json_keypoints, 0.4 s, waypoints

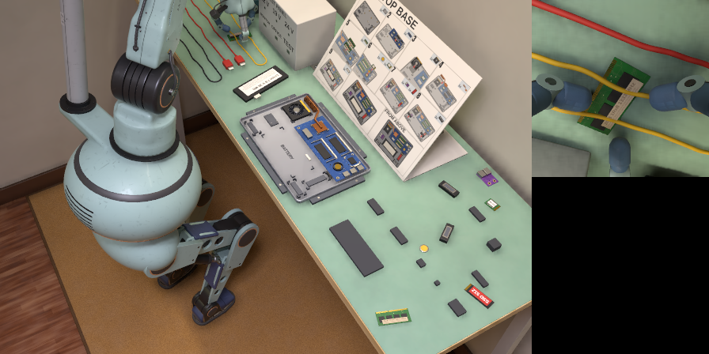R 387 169 8, 1 0 -100, 41 91 0, 48, tips 0 -32 133, 28 16 133, -28 15 132. Base. Camera -590 -970 1199, 43 46 -78, 72 -69 0
{"arm": {"points": [386.7, 169.8, 127.5, 373.5, 138.4, 7.6, 401.3, 200.3, 7.5], "thumb": [0.0, -31.8, 132.6], "index": [27.8, 15.9, 132.8], "middle": [-27.8, 15.5, 132.2]}, "base": [0.0, 0.0, 0.000]}

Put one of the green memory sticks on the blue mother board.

{"arm": {"points": [386.9, 170.0, 116.2, 373.7, 138.6, -3.7, 401.4, 200.3, -3.8], "thumb": [0.0, -31.9, 132.6], "index": [28.2, 15.7, 132.2], "middle": [-28.1, 15.6, 132.3]}, "base": [0.0, -0.1, 0.000]}
